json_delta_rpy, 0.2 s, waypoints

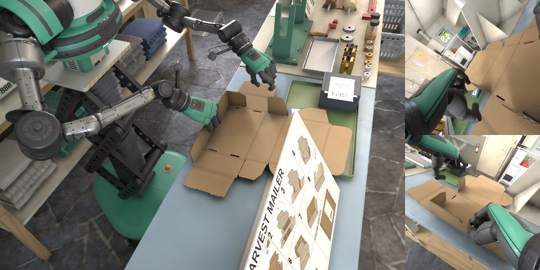R 455 -40 56, 3 34 -94, 99 12 7, 0, tips 18 39 123, 23 51 125, 3 49 124, -12 47 121, -28 50 109. L 586 116 92, 37 -3 -93, -78 54 -32, 32, tips 15 -15 108, 16 -80 109, 6 -44 74, -10 -40 66, -21 -39 60. Base. Camera 778 -721 784, -32 61 -73, 92 39 -9

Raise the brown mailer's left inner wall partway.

{"right": {"position": {"x": -0.9, "y": 0.1, "z": -1.9}, "rotation": {"roll": 0.1, "pitch": 0.0, "yaw": -0.2}, "grip": 0.01, "thumb": {"thumb_x": 2.0, "thumb_y": 31.2, "thumb_z": -15.8}, "index": {"index_x": -3.8, "index_y": -17.8, "index_z": -9.0}, "middle": {"middle_x": 1.0, "middle_y": -5.8, "middle_z": -2.9}, "ring": {"ring_x": 0.4, "ring_y": -2.8, "ring_z": -1.8}, "little": {"little_x": 0.1, "little_y": 0.0, "little_z": 0.0}}, "left": {"position": {"x": -75.0, "y": 49.7, "z": -20.1}, "rotation": {"roll": 0.3, "pitch": -6.0, "yaw": 2.4}, "thumb": {"thumb_x": -0.1, "thumb_y": 0.1, "thumb_z": 0.1}, "index": {"index_x": -0.3, "index_y": -0.1, "index_z": -0.5}, "middle": {"middle_x": 0.0, "middle_y": 0.5, "middle_z": 0.1}, "little": {"little_x": -0.7, "little_y": 0.1, "little_z": 0.1}}, "base": {"forward": 0.5, "left": 0.0, "turn_left": 0.0}}
